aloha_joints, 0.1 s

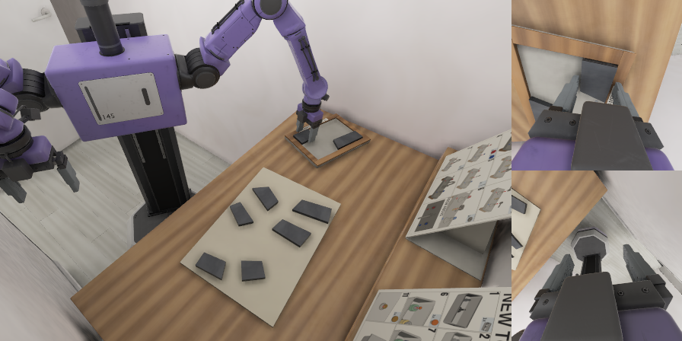R joints 159 26 37 105 -8 -90 68, 446 -155 1073, 0 0 -100, 0 -100 0, 94. L joints 167 37 -73 115 14 -31 -148, 152 613 813, -1 0 -100, -96 -28 1, 64. Torso joints 686. Base. Camera 953 143 1564, -65 21 -73, 30 95 2
[2.907, 0.638, -1.279, 2.015, 0.251, -0.536, -2.590, 0.68, 2.780, 0.457, 0.643, 1.835, -0.131, -1.573, 1.179, 1.00, 0.686, 0.000, 0.000, 0.000]

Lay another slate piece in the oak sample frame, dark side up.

[2.917, 0.620, -1.284, 2.026, 0.254, -0.543, -2.590, 0.68, 2.781, 0.458, 0.642, 1.835, -0.132, -1.572, 1.178, 1.00, 0.686, 0.000, 0.000, -0.001]
